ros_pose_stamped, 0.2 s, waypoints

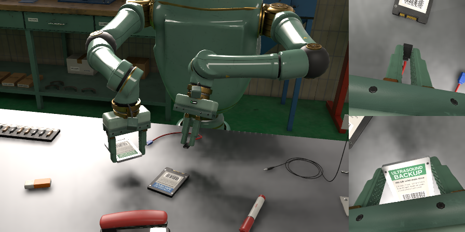R 651 -113 57, 0 0 -100, 66 -75 0, 69. L 558 29 62, 46 -10 -88, -21 -98 1, 13. Camera 1429 174 595, -87 -18 -46, -22 98 2
right_pose: {position: {x: 0.6510, y: -0.1130, z: 0.0568}, orientation: {x: 0.935, y: 0.354, z: 0.000, w: 0.002}}
right_gripper: {position: 0.0688}
left_pose: {position: {x: 0.5576, y: 0.0290, z: 0.0621}, orientation: {x: 0.965, y: -0.102, z: 0.240, w: 0.028}}
left_gripper: {position: 0.0127}

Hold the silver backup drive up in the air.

right_pose: {position: {x: 0.6417, y: -0.0948, z: 0.0618}, orientation: {x: 0.960, y: 0.281, z: -0.003, w: -0.002}}
right_gripper: {position: 0.0589}
left_pose: {position: {x: 0.5283, y: 0.0222, z: 0.0721}, orientation: {x: 0.967, y: -0.090, z: 0.235, w: 0.025}}
left_gripper: {position: 0.0000}
